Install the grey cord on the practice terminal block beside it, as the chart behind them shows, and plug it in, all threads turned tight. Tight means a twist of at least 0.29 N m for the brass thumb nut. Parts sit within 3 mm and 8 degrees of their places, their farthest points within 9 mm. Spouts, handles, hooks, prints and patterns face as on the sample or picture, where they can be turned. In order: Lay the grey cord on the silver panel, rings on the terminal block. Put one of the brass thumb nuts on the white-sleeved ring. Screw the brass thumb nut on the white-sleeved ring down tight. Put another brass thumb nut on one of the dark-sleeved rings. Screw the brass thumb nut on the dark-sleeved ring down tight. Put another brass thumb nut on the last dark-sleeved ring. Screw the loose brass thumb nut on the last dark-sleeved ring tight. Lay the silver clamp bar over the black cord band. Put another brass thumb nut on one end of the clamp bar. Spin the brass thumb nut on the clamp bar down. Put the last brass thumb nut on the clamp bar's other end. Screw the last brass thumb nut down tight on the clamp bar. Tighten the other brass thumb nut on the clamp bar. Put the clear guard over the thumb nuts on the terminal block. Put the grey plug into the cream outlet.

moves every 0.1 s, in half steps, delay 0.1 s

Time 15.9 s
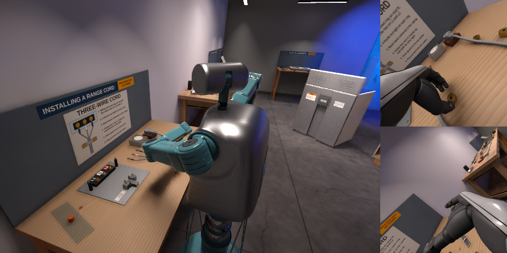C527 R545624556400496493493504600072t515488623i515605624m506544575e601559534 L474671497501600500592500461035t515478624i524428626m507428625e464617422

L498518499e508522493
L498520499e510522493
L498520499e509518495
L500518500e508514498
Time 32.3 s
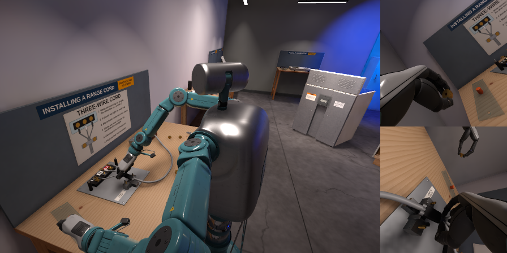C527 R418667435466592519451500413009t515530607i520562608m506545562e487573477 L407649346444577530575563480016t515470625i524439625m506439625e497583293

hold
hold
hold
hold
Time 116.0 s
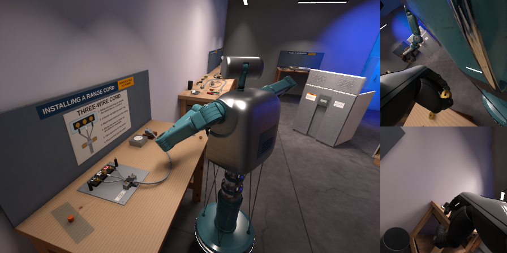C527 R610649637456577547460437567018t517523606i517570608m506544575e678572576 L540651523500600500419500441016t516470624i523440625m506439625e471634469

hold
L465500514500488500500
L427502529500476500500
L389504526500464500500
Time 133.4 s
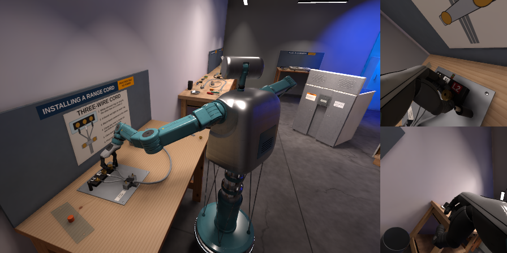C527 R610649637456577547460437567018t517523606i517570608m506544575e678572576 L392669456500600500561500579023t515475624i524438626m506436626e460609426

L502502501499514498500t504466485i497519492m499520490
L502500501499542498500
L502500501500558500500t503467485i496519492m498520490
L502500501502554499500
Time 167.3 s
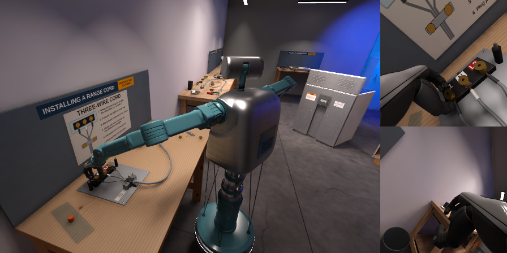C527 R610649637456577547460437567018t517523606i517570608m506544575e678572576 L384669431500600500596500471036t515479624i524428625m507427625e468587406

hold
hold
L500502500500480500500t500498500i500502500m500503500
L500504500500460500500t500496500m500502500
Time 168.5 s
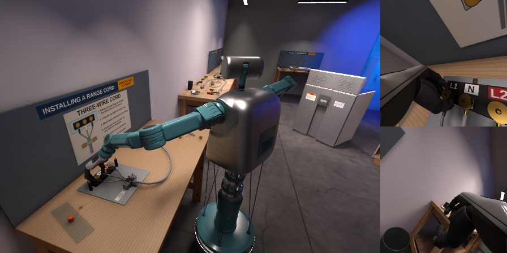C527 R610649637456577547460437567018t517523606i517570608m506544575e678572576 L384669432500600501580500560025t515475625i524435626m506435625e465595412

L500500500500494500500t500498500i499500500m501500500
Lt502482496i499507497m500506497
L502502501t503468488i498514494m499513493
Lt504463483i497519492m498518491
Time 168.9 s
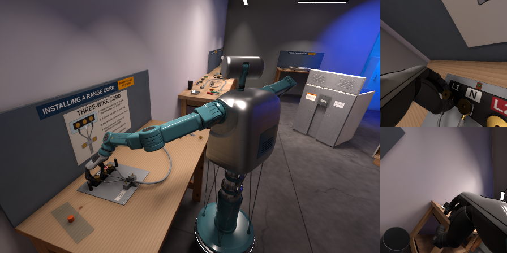C527 R610649637456577547460437567018t517523606i517570608m506544575e678572576 L384669432500600500573500569019t515472624i524438625m507438625e464598414

hold
L499500498500508500500t505466484i496520492m499519491
L501500498500534500500
L501500498499554498500i497520492m502517492
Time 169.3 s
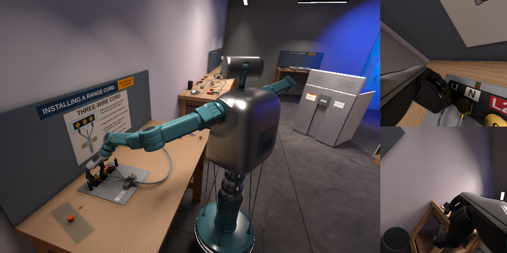C527 R610649637456577547460437567018t517523606i517570608m506544575e678572576 L384669432500600500575500567014t515468623i523439625m503440624e464597414

L501500498499554498500
L501500498500546500500
L500500500500540500500t498469486i498519493m501513494
L500500500500538500500t495476491i498516495m501509496
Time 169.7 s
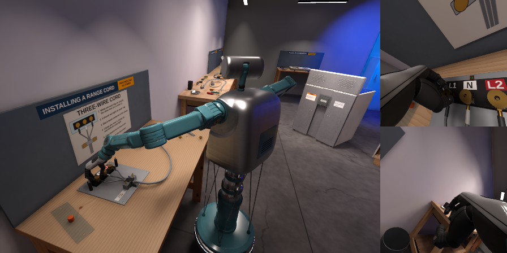C527 R610649637456577547460437567018t517523606i517570608m506544575e678572576 L385669432500600500593500536013t521468623i523438625m505442624e466591409

L500500500502538499500t494475490i497516494
L501502502502538499500t494471487i496518493m500512494
L501502502500540500500t495467485i497520492m500513493
L501502502500536500500t495466483i497521490m500514492
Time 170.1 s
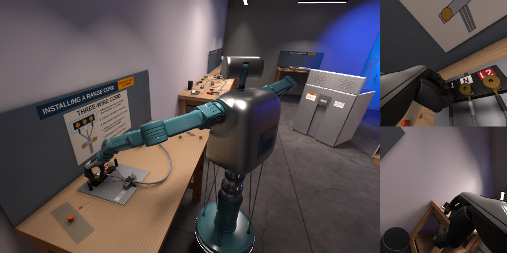C527 R610649637456577547460437567018t517523606i517570608m506544575e678572576 L385669431500600500600500509013t521468623i523438625m505441624e468587407

L501502502500522500500i497521491
Lt494466484
L501500502
hold
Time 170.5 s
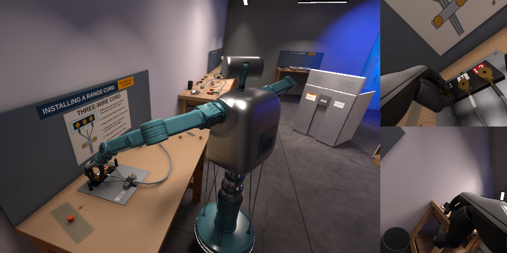C527 R610649637456577547460437567018t517523606i517570608m506544575e678572576 L385669431500600500600500493013t521468623i524438625m506442624e468586406

Lt493466483m500513493
L501500502500504500500
L501502504500516500500
L501502504499526498500t491466483
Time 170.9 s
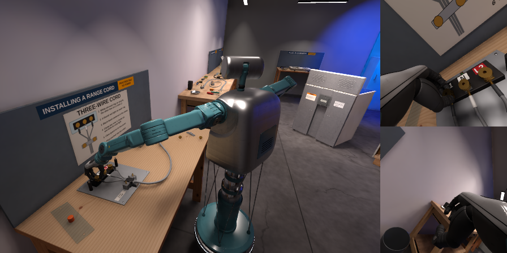C527 R610649637456577547460437567018t517523606i517570608m506544575e678572576 L385669431500600500600500492013t521468623i525438625m507441624e468586406

L501502504499532498500
L501502504500532500500
L501502502500532500500
L501502502500534500500
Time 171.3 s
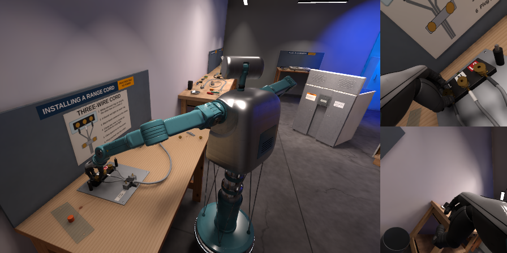C527 R610649637456577547460437567018t517523606i517570608m506544575e678572576 L384669431500600500596500473013t521468623i525438625m507442624e468587406

L501500504500534500500t489466483m499512494
L501500504500534500500
L501500504500536500500
L501500504498536501500t487466482
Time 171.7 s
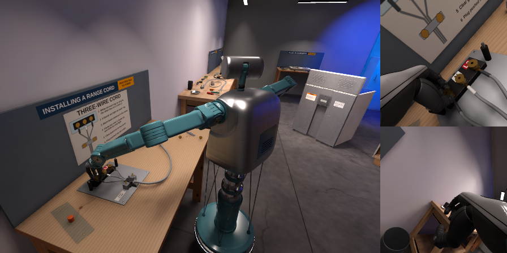C527 R610649637456577547460437567018t517523606i517570608m506544575e678572576 L384669431500600501588500453013t522468623i524438625m506442624e467589407

L501500504498536501500
L501500504500532500500
L503500503500522500500
L503500503
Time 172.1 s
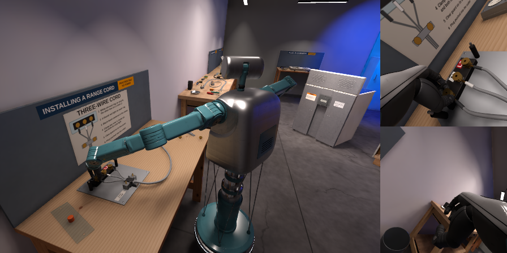C527 R610649637456577547460437567018t517523606i517570608m506544575e678572576 L384669431500600500576500435012t523467623i524438625m506443623e466594410

hold
hold
L503500503500502500500t493475490i498516494m500507497
Lt496493498i499505499m500502499
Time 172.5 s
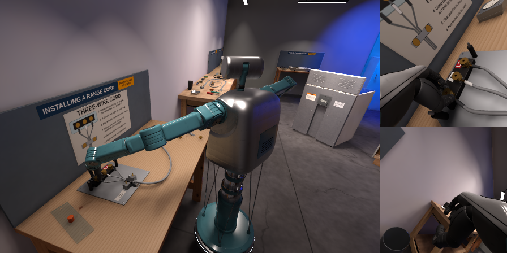C527 R610649637456577547460437567018t517523606i517570608m506544575e678572576 L384669431500600500574501433012t524467623i524438625m506443623e466594410

L503500503499502498500t499501500i500499500m500499500
L503500503499500498500t498502500i499499500m500498500
Lt498502500i500498500m500498500
L503500503500496500500t498502500i500498500m500497500
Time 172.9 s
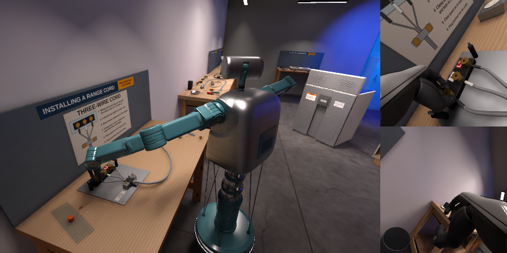C527 R610649637456577547460437567018t517523606i517570608m506544575e678572576 L384669431500600500575500434015t526469623i524435626m505443623e466594410

L503500503499480498500t496506501i500494500m501490501
L503500503499462498500t493509501i500494499m501486501
L502500501498454501500t490510501i500496499m502485501
L502502499498452501500t491509501i500499500m501494501
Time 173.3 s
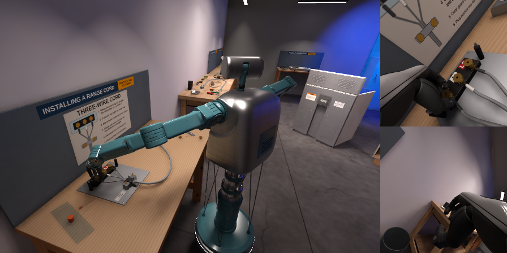C527 R610649637456577547461437567018t517523606i517570608m506544575e678572576 L384669432501600500586499449029t520475624i524430625m506431624e467591408

L500502500500452500500t492506501m500500501
L501502502500454500500
L502502501500454500500
L500502500501454502500
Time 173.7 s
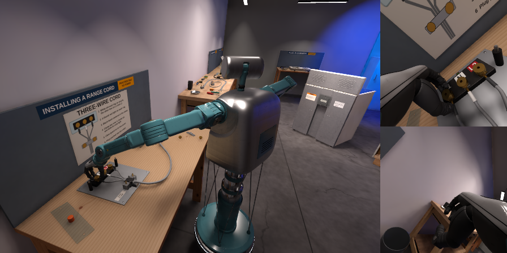C527 R610649637456577547460437567018t517523606i517570608m506544575e678572576 L385669432501600500598499480037t511481624i524429625m506429625e468587406

L500502500500442500500t501500500
L498502501500426500500t502499500
L498500501501414502500t503498500
L496496501499406504500t504497500
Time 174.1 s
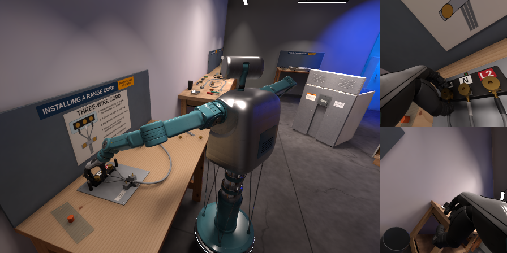C527 R610649637456577547460437567018t517523606i517570608m506544575e678572576 L385670432501600500597499526037t511481624i524429625m506429625e467589407

L499498502499416502500t503494500i500505500m500504500e480548539
L500500500500450500500t502494500m500505500
L500500500500480500500t501494500i500505500m500505500
Lt500495500i500505500m500505500
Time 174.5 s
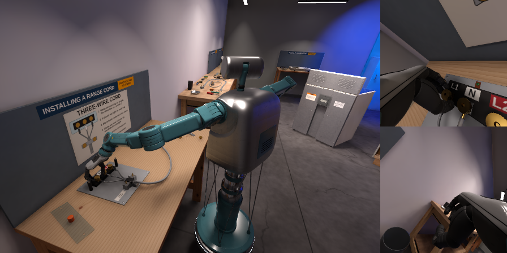C527 R610649637456577547460437567018t517523606i517570608m506544575e678572576 L385669432500600500574500567027t515475625i524434625m506433625e464597414

L500500500500498500500t500495500i500505500m500505500
Lt500495500i500506500m500505500
Lt500500499i499500500m500505500
Lt501495499i499504499m500502499
Lt502479493i498511496m500508496
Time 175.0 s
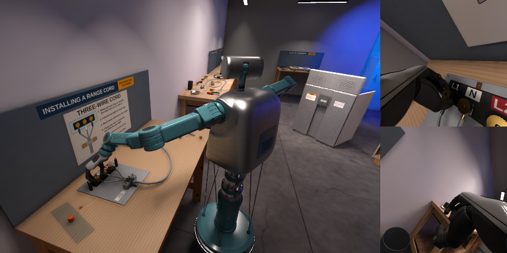C527 R610649637456577547460437567018t517523606i517570608m506544575e678572576 L385669432500600500573500569019t515472624i524437626m506438626e464597414

Lt503470488i497516494m499513493
L501500502500502500500
L500500500500500500500t504472489i497516494
L500500500500504500500
L500500500500518500500
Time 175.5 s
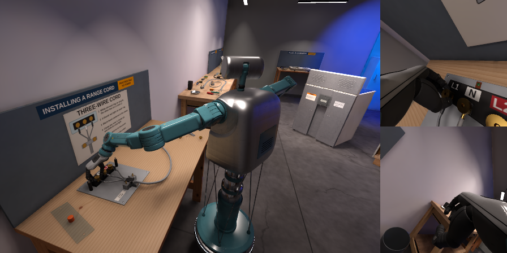C527 R610649637456577547460437567018t517523606i517570608m506544575e678572576 L385669432500600500573500568015t514468624i523438626m505439625e464597414

L500500500500532500500
L500500500500538500500
L500500500500538500500
L500500500500536500500
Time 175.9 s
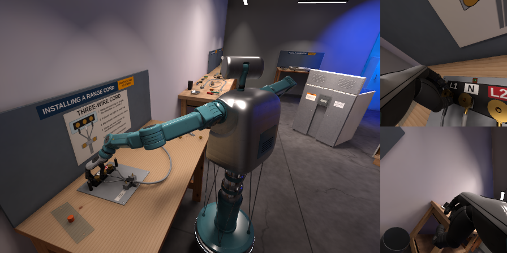C527 R610649637456577547460437567018t517523606i517570608m506544575e678572576 L385669432500600500587500550014t517468624i523438626m505441624e465594411

L500498500500536500500t500468486i497519493m501513494
L498498501500536500500t499465483i497521491m501514493
L499500502500536500500t498463481i497523490
L499500502502538499500
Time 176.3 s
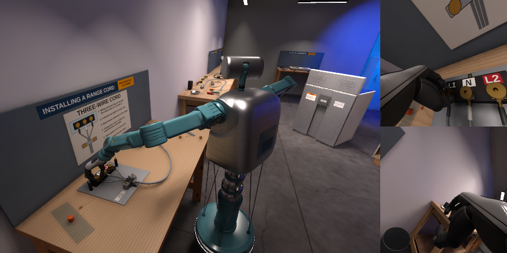C527 R610649637456577547460437567018t517523606i517570608m506544575e678572576 L385669431500600499596500526013t522468624i523437626m506443624e467589408

L499500504502538499500t494463481
L500500506500538500500t492464482
L500500506500538500500
L500498508502538499500t488464482m499509495
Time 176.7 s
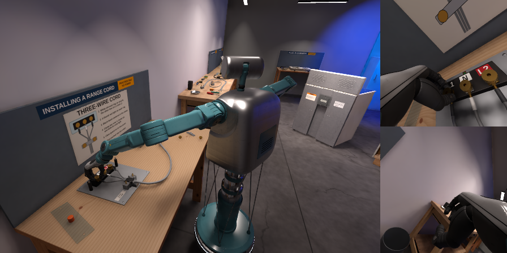C527 R610649637456577547460437566018t517523606i517570608m506544575e678572576 L385670431500600500600500501010t526467623i524437626m506446623e468587406

L500498508502532499500
L500498508500520500500t485465482i496524490m500507496
hold
Lt483465482
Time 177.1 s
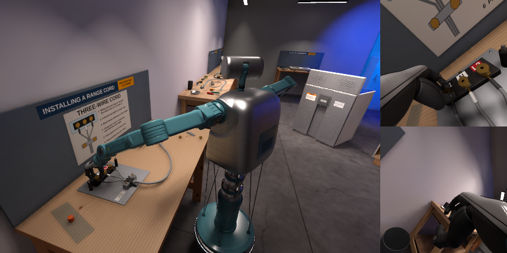C527 R610649637456577547460437567018t517523606i517570608m506544575e678572576 L385670431500600500599500484009t528466623i526437626m505447622e468586406

L500498508
Lt482465481i493522491m500505497
hold
L500496508t490477491i495513496m500503499
L500492508t498497500i499502500m500501500
L498488507t500502501i500499500m501500500
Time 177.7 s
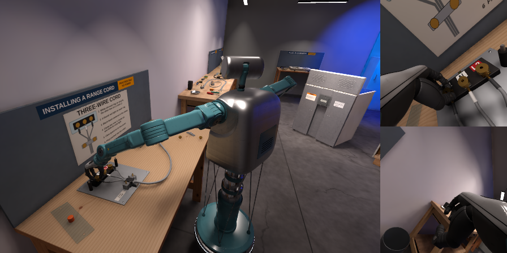C527 R610649637456577547460437567018t517523606i517570608m506544575e678572576 L385670431500600500599500483008t528465623i529437626m505446623e468586406

L498486509t499502500i500499499m501499499
L500482508t498502499i500499499m501498499
L500480508t498502499i500498499m500497499
L498476509t495508501i499495500m500490500
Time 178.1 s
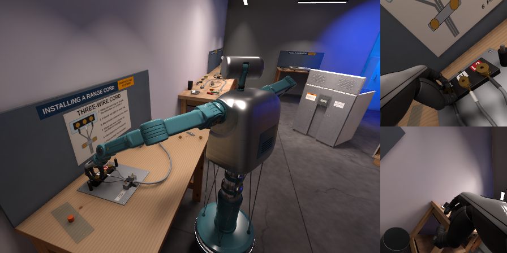C527 R610649637456577547460437566018t517523606i517570608m506544575e678572576 L385669430501600499598499483014t529468623i529434626m506445624e468586406

L500476508t490512501i497493500m501484500
L501476502t490508501i497495500m501484501
L500470500t492504501i496498500m501492502
L500464500t496500500m500499501
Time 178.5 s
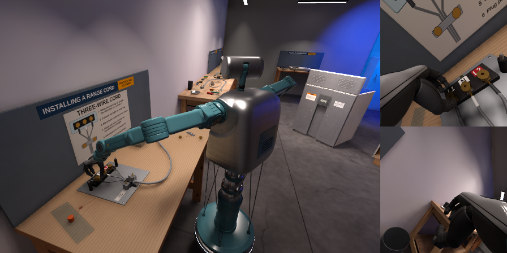C527 R610649637456577547461437567018t517523606i517570608m506544575e678572576 L384664432500600500598500482035t520478624i527428625m506429624e469583405

L500462500
L500464500t499499500
L500470500t499500500m500501500
L500478500
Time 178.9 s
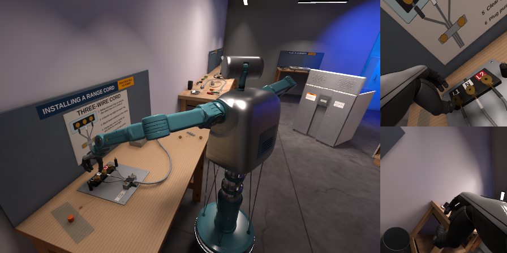C527 R610649637456577547460437567018t517523606i517570608m506544575e678572576 L385656432500600500598500482036t516478624i524428626m506428625e470579404

L500490500
hold
L500500500
hold
hold
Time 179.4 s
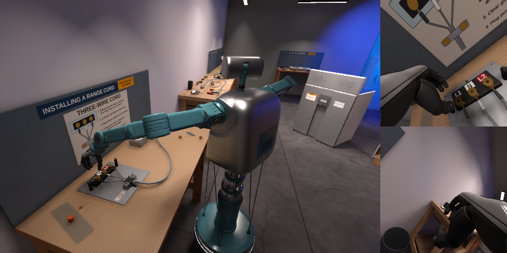C527 R610649637456577547460437567018t517523606i517570608m506544575e678572576 L385653432500600500598500482035t516478624i524428626m506428625e471578403

Lt499506501i499493501m499507497
Lt499517502i496481502m499518483
Lt500528500i494474500m499527464
Lt500527498i493476497m500520456
Li495485496
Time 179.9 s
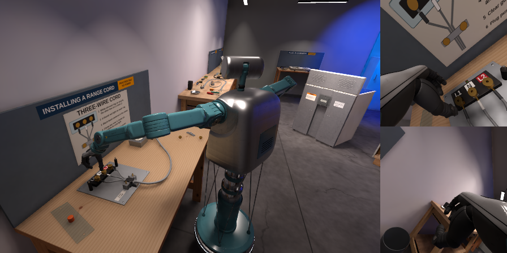C527 R610649637456577547460437567018t517523606i517570608m506544575e678572576 L385653432500600500598500482051t515495626i521409628m505448606e471578403

Lt500508498m501502488
Lm501500495
hold
L506500507501504502500t500496501i499505501m500499498
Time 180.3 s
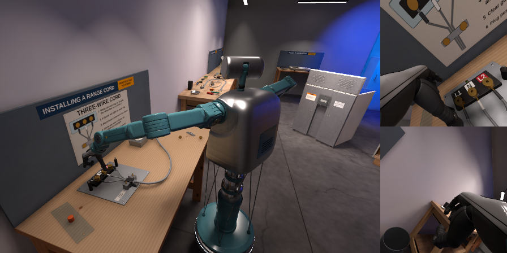C527 R610649637456577547460437567018t517523606i517570608m506544575e678572576 L385653432500600500598500482070t515512623i516396624m506457576e471578403

L522500527499512504500t500490501i499511501
L541502548496520507500t500487501i500512500
L560502570495526512500t500487500i500508499e518470489
L570502582496532514500t500488500i500508499e519478486
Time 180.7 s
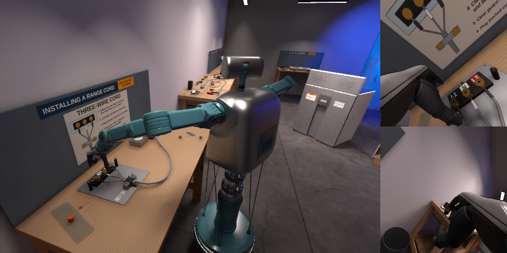C527 R610649637456577547460437567018t517523606i517570608m506544575e678572576 L389653437497600499597503474056t515503624i515408626m506456574e472574403

L576502588496536514500t500488500i500512500
L576504590496538514500t500487500i500513500
L577502592496538516500t500489500i500512500
L576502590496536516500t500491500i500505500
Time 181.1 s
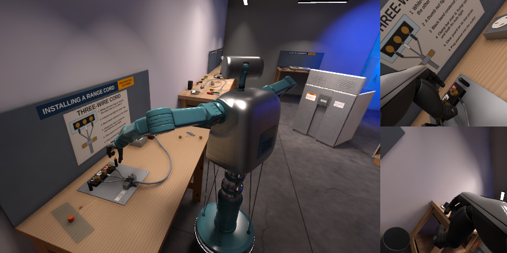C527 R610649637456577547460437567018t517523606i517570608m506544575e678572576 L404654455486599497587511451034t515488624i515420625m506456574e476572400

L574504591496536514500t500498500i500504500
L572504590496538514500t500498500
L568504591496538514500i500503500
L560504593496538514500t501488498i502513498m500500498
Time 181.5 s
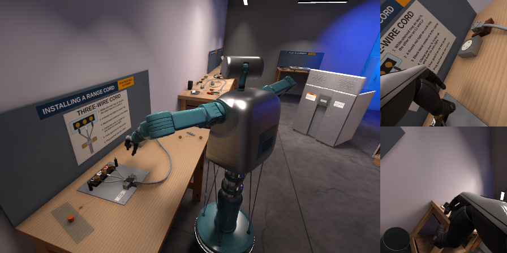C527 R610649637456577547460437567018t517523606i517570608m506544575e678572576 L420654474475597500569518430024t515481624i515427625m506456574e475575400

L553504595494538516500t500498500i500502500m501500500
L549504596494536516500t500501500i500497500m500500501
L546504601496536514500i499494501m500500501
L548504607496536514500
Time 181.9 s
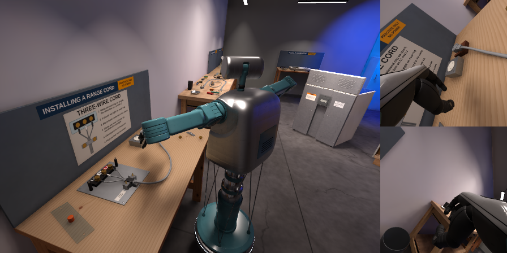C527 R610649637456577547460437567018t517523606i517570608m506544575e678572576 L431655494464593504545521413018t515476624i516431625m507456574e469585405

L555502609496538516500
L563502609496538516500
L571504609496536514500e470562577
L581504606496536514500e475560586
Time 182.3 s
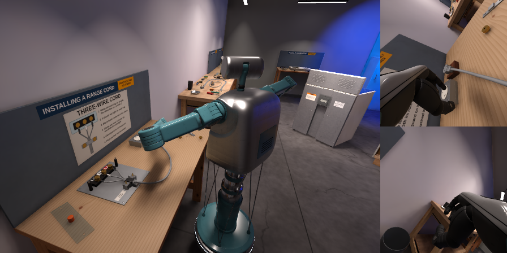C527 R610649637456577547460437567018t517523606i517570608m506544575e678572576 L443655517456589512517522404021t515478624i515428625m506456574e462600417

L589502599494538516500e482556589
L597504591494538516500e490554588
L601504583496536516500e495546589
L601504577496536514500
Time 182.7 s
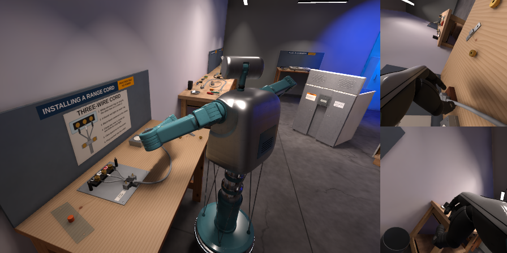C527 R610649637456577547460437567018t517523606i517570608m506544575e678572576 L461656538451584521489518402021t515478624i515428625m506456574e458612436

L600504571496536514500
L597504568496538514500
L594504564496538514500
L585504565496536514500
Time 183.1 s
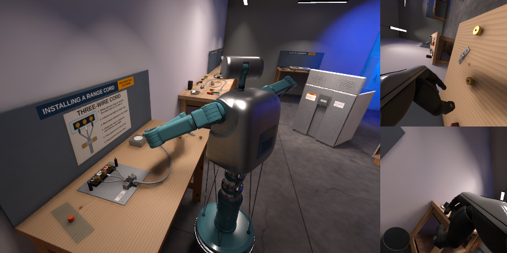C527 R610649637456577547460437567018t517523606i517570608m506544575e678572576 L482657554449580532461512409021t515478624i515428625m506456574e459620455

L578508567496534514500e515502587
L568516563495530512500
L555526555496524509500
L542538544498518507500
